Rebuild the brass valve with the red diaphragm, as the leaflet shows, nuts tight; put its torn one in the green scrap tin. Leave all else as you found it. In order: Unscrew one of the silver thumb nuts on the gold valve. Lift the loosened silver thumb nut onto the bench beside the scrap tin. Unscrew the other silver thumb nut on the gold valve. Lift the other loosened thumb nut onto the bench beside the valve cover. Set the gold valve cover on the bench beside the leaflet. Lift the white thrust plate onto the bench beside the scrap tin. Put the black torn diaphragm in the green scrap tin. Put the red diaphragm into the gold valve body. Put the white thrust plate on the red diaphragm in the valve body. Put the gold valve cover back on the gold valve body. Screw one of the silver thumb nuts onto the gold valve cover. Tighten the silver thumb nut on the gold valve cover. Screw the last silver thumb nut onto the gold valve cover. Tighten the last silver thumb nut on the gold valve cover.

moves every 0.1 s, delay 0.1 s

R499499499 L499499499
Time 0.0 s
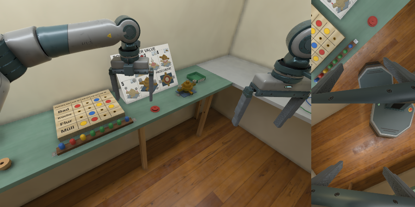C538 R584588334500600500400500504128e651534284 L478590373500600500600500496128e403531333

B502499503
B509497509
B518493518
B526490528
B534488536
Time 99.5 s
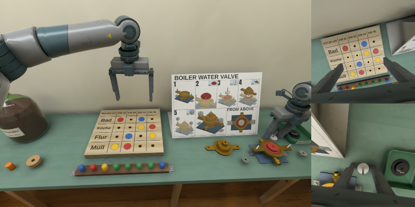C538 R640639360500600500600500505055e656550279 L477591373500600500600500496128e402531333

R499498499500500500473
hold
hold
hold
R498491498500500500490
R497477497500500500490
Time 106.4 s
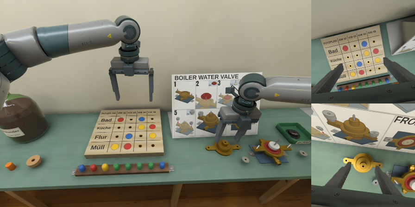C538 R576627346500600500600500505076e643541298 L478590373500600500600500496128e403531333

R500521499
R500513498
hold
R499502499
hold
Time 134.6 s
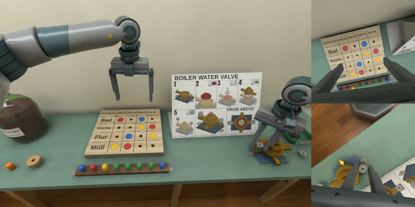C538 R606624339500600500418500557033e658545273 L477591373500600500600500496128e402531333

R499498499500429500500e499499502
R499499499500433500500
R499499499500452500500
R499499499500478500485
R499499499500514500500
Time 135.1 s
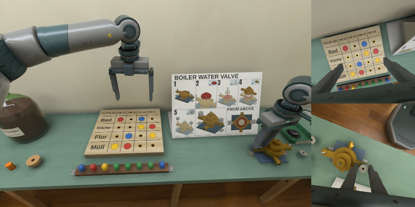C538 R606624339500600500404500470033e658545273 L477590373500600500600500496128e403530333

R499499499500544499500
R499499499500562499500e499499503
R499499499500569499500
R499498499500570500500
R499498499500571500490e499498502
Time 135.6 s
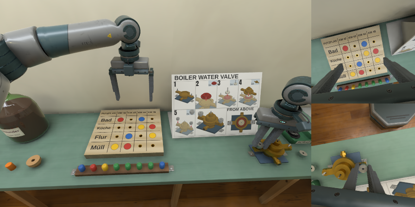C538 R606624339500600500407500538025e658545273 L478590373500600500600500496128e402531333

R499498499500571500500
R499498499500571500500
R499498499500571500500e499498502
R499498499500571499500
R499498499500571499500
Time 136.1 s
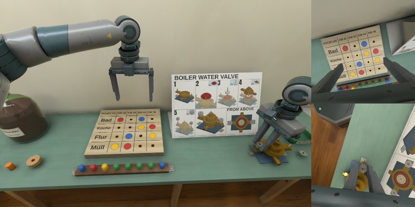C538 R606624339500600500486500599025e658545273 L477590373500600500600500496128e402531333

R499498499500571499500e498498504
R499498499500571500500
R499498499501571500500
R499498499501571500500e500499500
R499498499501571500500
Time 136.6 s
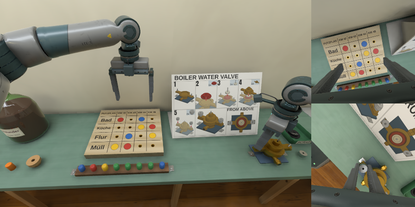C538 R606624339500600500579500562025e658545273 L477591373500600500600500496128e402531333

R499498499500571500500
R499498499500571500500e499497502
R499498499500571500500
R499498499500571500500
R499498499500571500500
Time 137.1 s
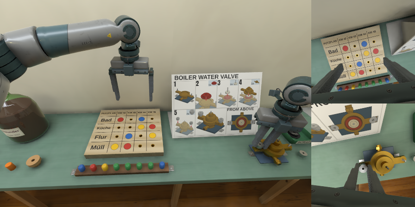C538 R606624339500600500593500463025e658544273 L477590373500600500600500496128e402531333

R499498499500571500500e499498502
R499498499500571500500
R499498499500571500500
R499498499500571500500
R499498499500568500500e498499504
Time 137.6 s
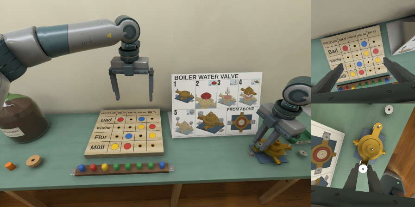C538 R606624339500600500515500401025e658544273 L477590373500600500600500496128e402531333

R499498499500548500500
R499498499500526500500
hold
hold
hold
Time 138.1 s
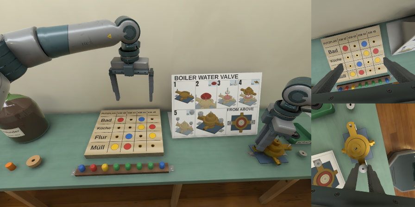C538 R606625339500600500462500407025e658544273 L477591373500600500600500496128e402531333

hold
R499498499500477500510
R499498499500453500508
R499498499500436500500e499499502
R499499499500431500500
R499498500500430500500
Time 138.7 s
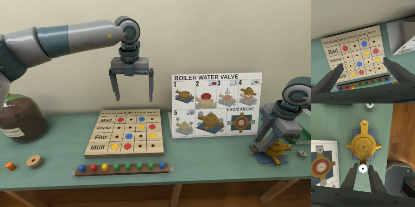C538 R606625339500600500503500400033e658544273 L477591373500600500600500496128e402531333

R499499499500429500500
R499499499500429500500e498500504
R500499499500429500500
R499499499500429500500
R499498499500429500500e499499502
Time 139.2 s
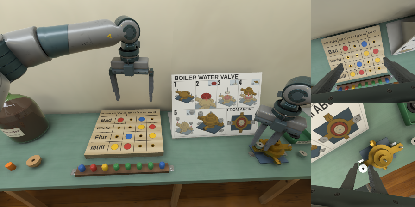C538 R606625339500600500588500452033e658544273 L477591373500600500600500496128e402531333

R499499499500429500500
R499499499500429500500
R499498499500429500500e500500501
R499498499500429500500
R499499499500429500500
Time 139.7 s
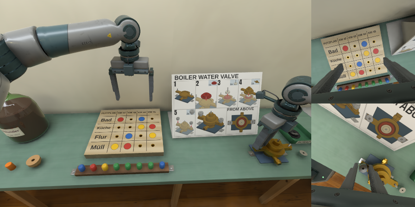C538 R606624339500600500585500552033e658544273 L477590373500600500600500496128e402530333

R499499499500429500500e499500502
R500499499500429500500
R500499499500429500500
R499499499500429500500e499500502
R499499499500429500500
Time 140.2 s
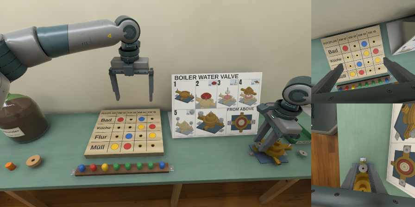C538 R606624339500600500497500600033e658545273 L478590373500600500600500496128e402531333

R499498499500429500500
R499498499499429500500e499500503
R499499499499429500500
R499499500500429500500
R499499500500429500500e499501503
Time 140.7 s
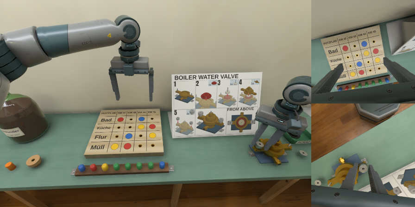C538 R606624339500600500412500548033e658545273 L477590373500600500600500496128e402530333

R499499499500433500500
R499498499500453499500
R499499499500479499485
R499499499500514500500e499497502
R499499499500543500500
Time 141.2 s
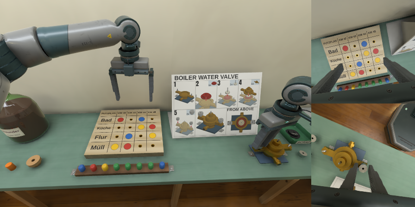C538 R606624339500600500405500470031e658546273 L478591373500600500600500496128e402531333

R499499499501561500500
R499499499501569500500
R499499499500570500500e499499502
R499499499500571500490
R499499499500571500500
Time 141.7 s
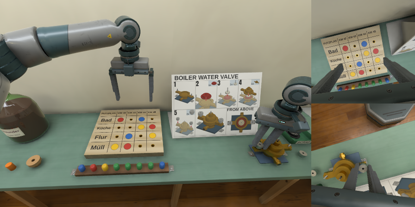C538 R606624339500600500412500547025e658545273 L477591373500600500600500496128e402531333

R499499499500571500500e499497502
R499499499500571500500
R499499499500571500500
R499499499500571500500
R499498499500571500500e499498502
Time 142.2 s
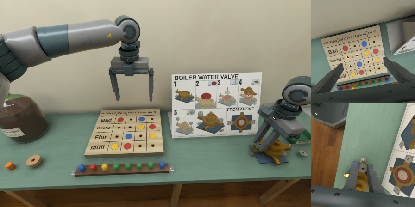C538 R606624339500600500496500600025e658544273 L477590373500600500600500496128e402531333

R499498499500571500500
R499498499500571500500
R499498499500571500500
R499498499500571500500e499497502
R499498499500571500500
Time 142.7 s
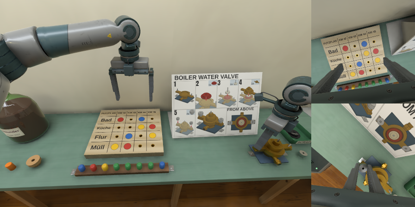C538 R606624339500600500585500553025e658544273 L477590373500600500600500496128e402531333

R499498499500571500500
R499498499500571500500
R499498499500571500500e499498502
R499498499500571500500
R499498499500571500500
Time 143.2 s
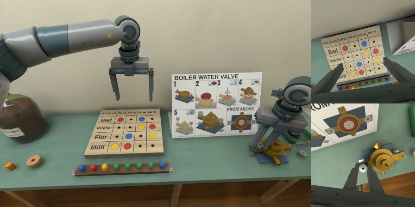C538 R606624339500600500589500454025e658544273 L477590373500600500600500496128e402531333

R499498499500572500500
R499498499500572500500e499498502
R500498499500572499500
R500498499500569499500
R500498499500549500500
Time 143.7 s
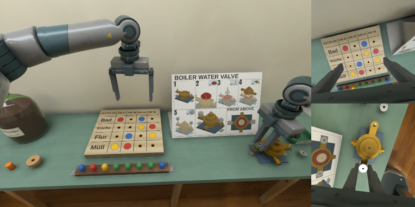C538 R606624339500600500505500400026e658543273 L477590373500600500600500496128e402530333

R499499499500527500500
hold
hold
hold
hold
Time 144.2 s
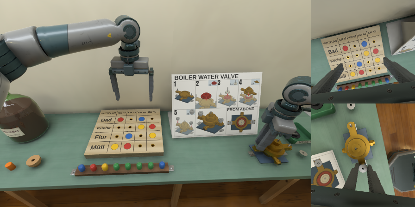C538 R606624339500600500463500407026e658544273 L477590373500600500600500496128e402530333

R499499499500501500512
hold
hold
hold
R499491499500491500500
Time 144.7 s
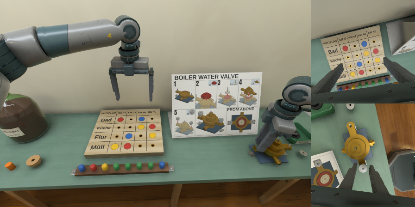C538 R606624339500600500462500407038e658544273 L477590373500600500600500496128e402531333

R499477499500476500500
R504463499500462500500e501488495
R514455499500454500503e502486491
R527457498500451500500
R541466498500450500500
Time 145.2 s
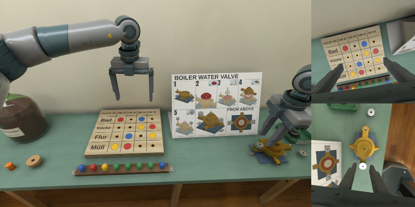C538 R609613339500600500505500400041e659541271 L478590373500600500600500496128e403531333

R552478497500450500500
R557489497500451500500
R559498496500451499503
R559505496500451499500
R557514497500450499500
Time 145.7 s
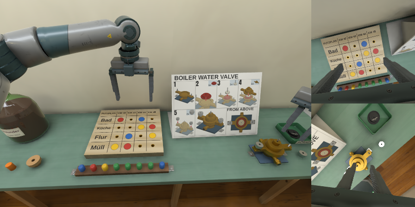C538 R631606338499600500570500429044e663543260 L477591373500600500600500496128e402531333

R555521497500450499500e504509486
R549530497501450499500e503508490
R541537497501450499500
R530540498501450499503
R519538498500450499500
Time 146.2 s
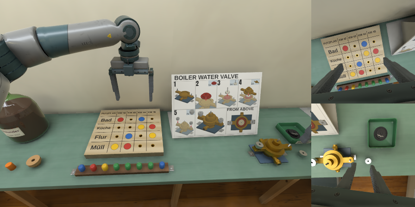C538 R652618337500600500600500494045e665547253 L477590373500600500600500496128e402531333

R509529499500459499500
R503516499501475499500
R500505499501489500500
hold
hold
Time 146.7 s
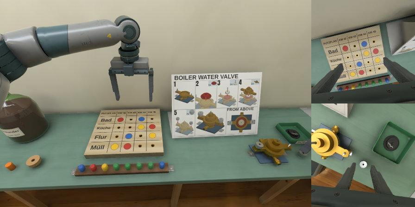C538 R656627337500600500593500537047e665550253 L477590373500600500600500496128e402531333

hold
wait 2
R499508499
R500518499
R500524499
R500522499
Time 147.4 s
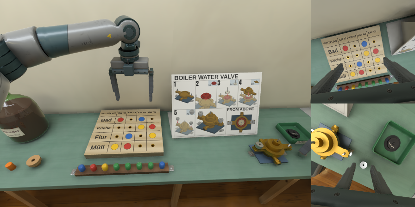C538 R656630337500600500593500537047e665551253 L477590373500600500600500496128e402531333

R499516499
R499510500
hold
R499501499500500500471
hold
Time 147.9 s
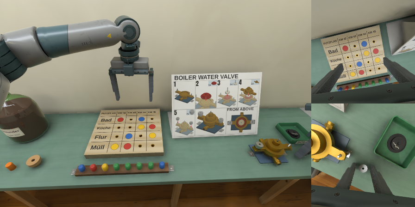C538 R656637337500600500593500537047e665552254 L477590373500600500600500496128e402531333

hold
hold
R499497499500496500490
R499491499500478500490
R498484500500458500500e499495500
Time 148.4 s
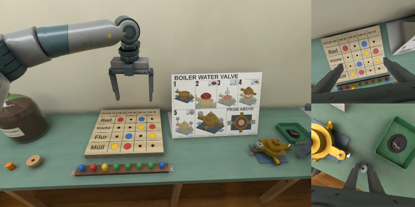C538 R656637337500600500592500540026e665552254 L477590373500600500600500496128e402531333

R497476500500443500500e500494500
R495471500500437500500e499492501
R492469500500435500500
R489469501500435500500
R486471502500434500500
